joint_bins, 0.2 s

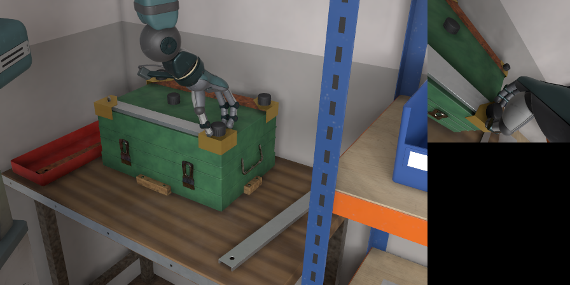R joints 55 52 124 -37 -21, 335 -383 199, -13 -19 -97, 79 -62 2, 38, tips 15 20 124, 21 73 126, 4 73 125. Torso joints 794. Base. Camera -583 -465 634, 88 9 -46, 9 -100 -1

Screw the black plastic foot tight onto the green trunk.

127 128 128 128 113 100 128 128 128 128 128 128 128 128 128 128 128 128 128
